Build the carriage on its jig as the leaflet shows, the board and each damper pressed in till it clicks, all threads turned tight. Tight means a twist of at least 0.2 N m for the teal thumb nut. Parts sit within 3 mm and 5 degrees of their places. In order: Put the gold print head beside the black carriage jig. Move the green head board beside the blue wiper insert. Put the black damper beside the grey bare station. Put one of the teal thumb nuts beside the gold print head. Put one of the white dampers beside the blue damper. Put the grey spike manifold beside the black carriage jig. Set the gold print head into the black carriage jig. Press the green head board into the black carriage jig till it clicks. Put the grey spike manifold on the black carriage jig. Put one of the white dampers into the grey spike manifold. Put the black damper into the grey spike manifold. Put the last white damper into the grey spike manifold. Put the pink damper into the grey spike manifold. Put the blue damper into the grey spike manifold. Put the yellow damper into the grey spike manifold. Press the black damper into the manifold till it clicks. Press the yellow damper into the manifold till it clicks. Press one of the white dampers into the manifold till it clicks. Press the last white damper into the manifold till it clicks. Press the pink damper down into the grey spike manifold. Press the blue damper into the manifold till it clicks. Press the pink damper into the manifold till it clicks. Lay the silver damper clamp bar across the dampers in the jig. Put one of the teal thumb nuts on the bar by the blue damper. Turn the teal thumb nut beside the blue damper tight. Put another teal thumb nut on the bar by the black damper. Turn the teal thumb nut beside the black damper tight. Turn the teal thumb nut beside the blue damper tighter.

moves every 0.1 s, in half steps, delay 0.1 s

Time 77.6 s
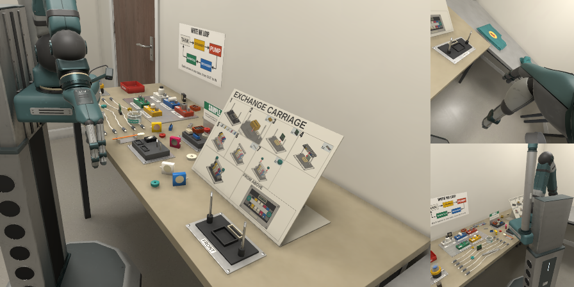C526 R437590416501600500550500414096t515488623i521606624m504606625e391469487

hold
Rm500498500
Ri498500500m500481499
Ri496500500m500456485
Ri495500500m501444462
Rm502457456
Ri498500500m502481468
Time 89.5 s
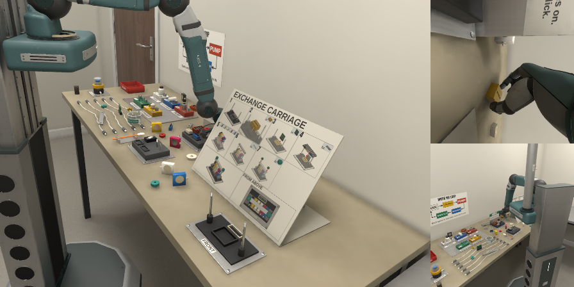C526 R542634522557571458558501581024t515520624i515573625m506544574e468511513

Rt500504500i500495500
Rt500505500i500495500
Rt500503499i500497499
Rt500506498i500494498m500500497
hold
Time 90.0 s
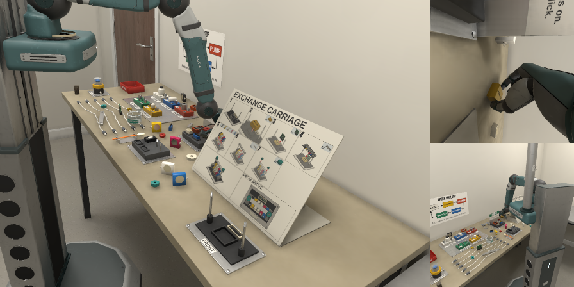C526 R542635522557571458558501581020t515523625i515570625m506544574e468512513

R500498500t500509498i501491498m500500497
R500488500t501512498i502489498m500500497
R500476500i502488498m500500497
R496458500m500500497
R487442499t500511498i501488497m500500497
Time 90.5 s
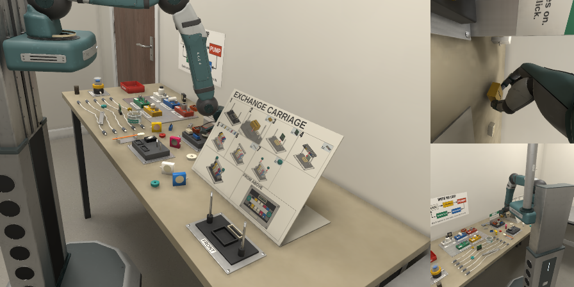C526 R542630522557571458558501581018t516524624i516569626m506544569e468507513

R467424497503502501500m500500497
R444416493504502502500
R417424489504502502500m500500497
R397440483505502504500
R387454480503504505500
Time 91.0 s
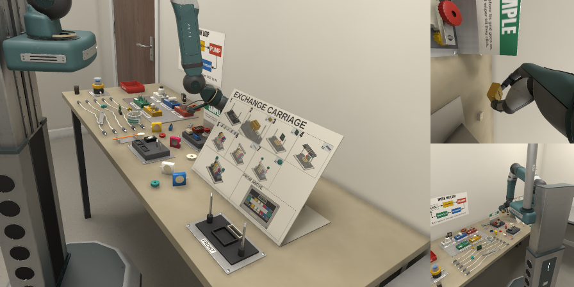C526 R527612521556573460559499580018t515523624i515568625m506544565e464488513

R384464475503504505500m500501498
R385474465503506505500
R390482451502508503500
R405490430499514503500
R423500409499520503500
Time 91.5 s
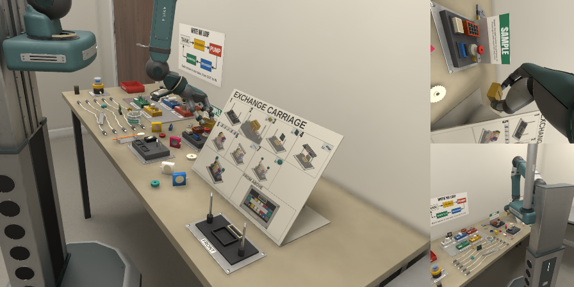C526 R497604512551576459564499577019t515523624i515568625m506545563e458474511

R453510393498526501500
R478518381497530499500
R502524377494530499500
R518528377494530499500
R531532378496528498500
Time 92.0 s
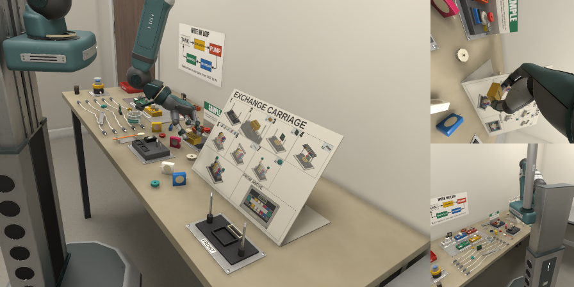C526 R489608483539575446581500559019t515523624i515568625m506545563e461478492

R539534383496526498500
R543538385496524498500
R543544389496520498500
R539554401494516499500
R534562419496512498500
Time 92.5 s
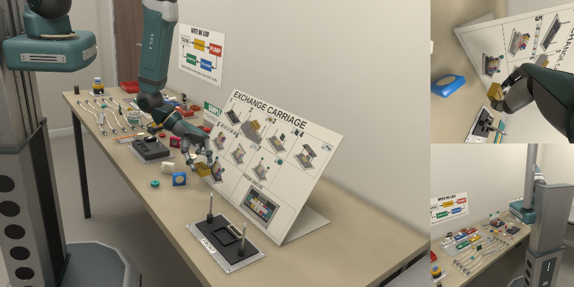C526 R498618452528572436592500540019t515523624i515568625m506545563e461488472

R521560448499508498500
R512550474499504498500
R505530492
R502510499
hold
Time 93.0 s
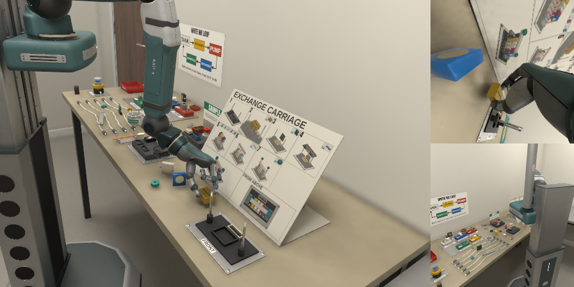C526 R502630443525571434594500535019t515523624i515568625m506545563e462502465

hold
R500512500
R499522498
R499520498
R500512500500500500500
R498510501
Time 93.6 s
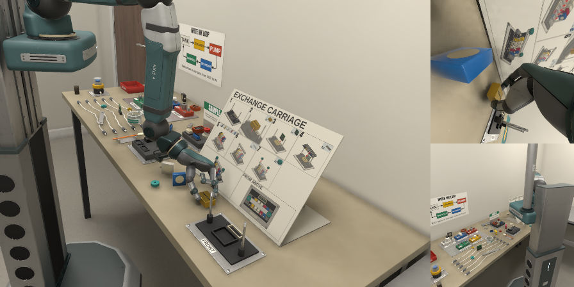C526 R502634442525571434594500535019t515523624i515568625m506545563e463505465

R500508500
hold
R500502500
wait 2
Rt500506499i501494499
Rt501500500i500499500
Rt500498500i500502500
Rt500496500i500504500
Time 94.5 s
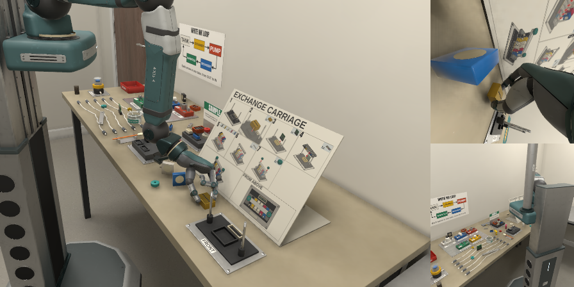C526 R502635443525571434594500535020t515522624i515569625m506545563e463507464

Rt500495500i500506500m500499503
Rm500499506
Rt500498500
Rm500500506
Rm500500506
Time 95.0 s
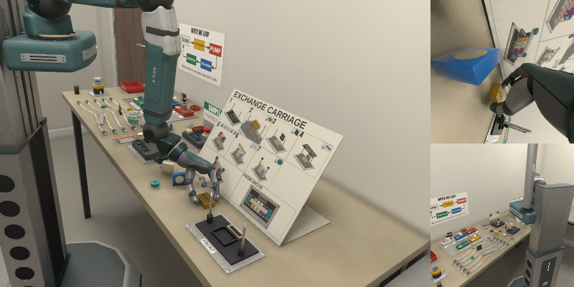C526 R502635443525571434594500535027t514518624i515575625m506544567e463507464

R500498500
Rm500500503
R500498500t501501500
R500492500
R500480500
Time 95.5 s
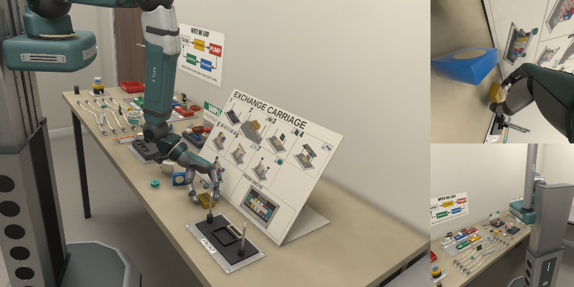C526 R502635443525571434594500535027t515518624i515575625m506544574e463507464

R495466510502500499500
R488452526505500497500
R479446552510500494500
R465450579516500488500
R457462596520498487500
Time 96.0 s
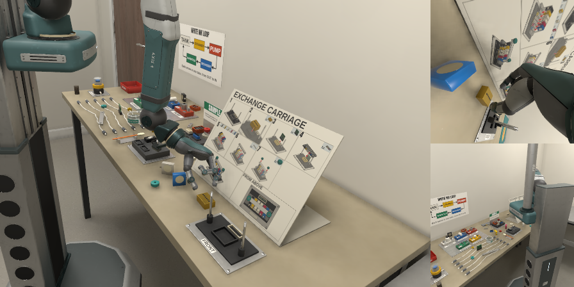C526 R500625449527573437594496535027t515518624i515576625m506544574e463497468

R455472605523496488500
R453480608524494489500
R454484610524492489500
R455488612526490493500
R456492614527488494500
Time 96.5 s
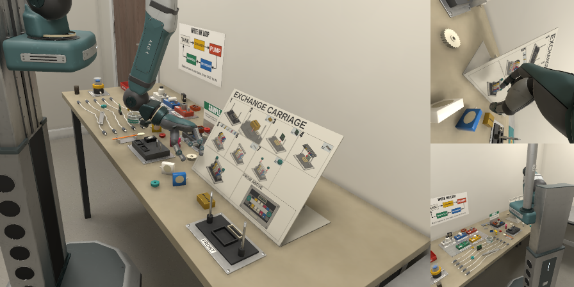C526 R488618477538581454591478536027t515518624i515576625m506544574e466494483

R458494612528486499500
R457496611527486502500
R457498611528484503500
R457500611526484507500
R457502611526482512500
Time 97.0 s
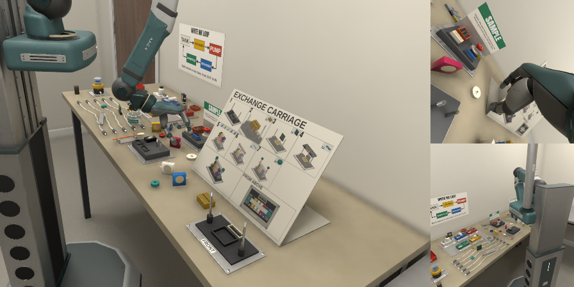C526 R477616507542589481586468540027t515518624i515576625m506544574e467497506

R454502610526482514500
R453504608524482518500
R453504608521484522500
R450504608521484525500
R448504607517484527500
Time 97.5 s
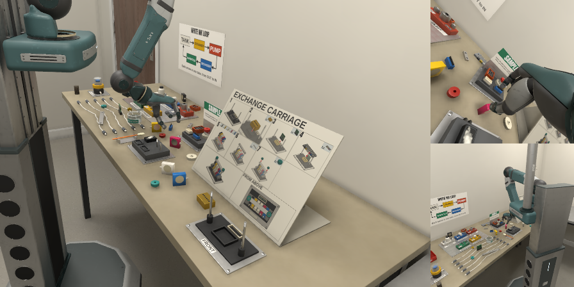C526 R464617537529595507583471547027t515518624i515576625m506544574e460494532

R446506608514486529500
R443506608511488528500
R439506605509490530500
R435506603506492532500
R432504601503494531500
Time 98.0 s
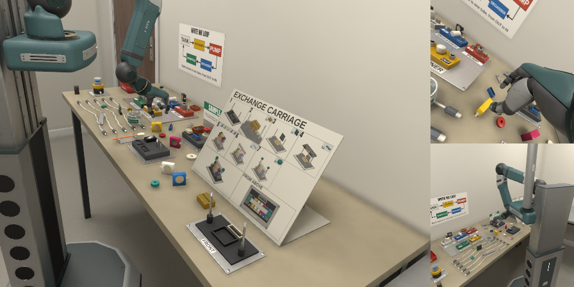C526 R449619566502598521583486554027t515518624i515576625m506544574e443487552

R428504599502496529500
R422504593504498528500
R416502587506502527500
R410502579510504527500
R402502570515506526500
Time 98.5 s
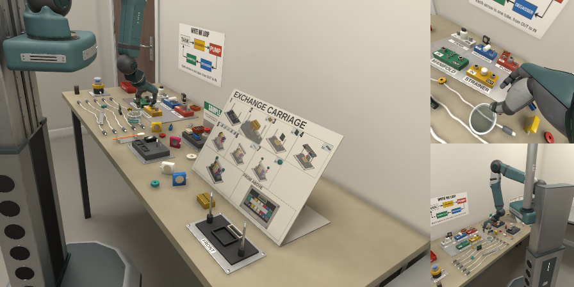C526 R428620591475594525583508556027t515518624i515576625m506544574e423482566

R399504558521508525500
R402506544524508523500
R416510532523506521500
R437514521518506517500
R462512510512504511500
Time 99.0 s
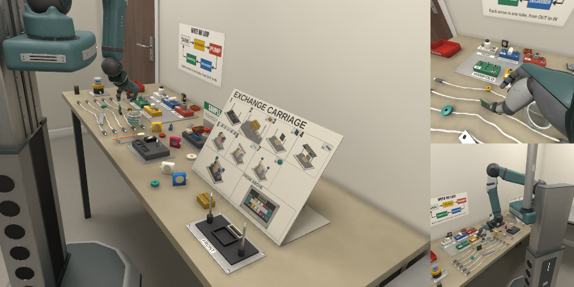C526 R403621606458580542584516553027t515518624i515576625m506544574e405489576

R482506502
hold
hold
hold
R498504501t500505500i500495500
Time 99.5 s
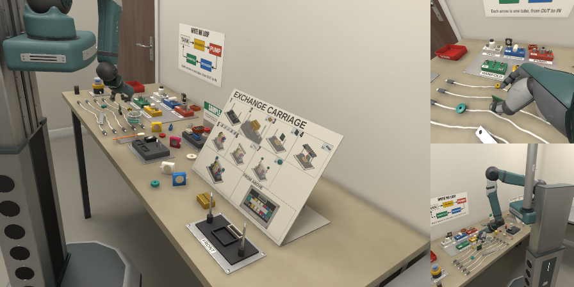C526 R398623608455576547584518552027t515518624i515576625m506544574e401493578

R499508503
R499510503502500499500i500495500
R500510500t500504500i500494500
R500510500t500504500i500494500
R500508500i500494500
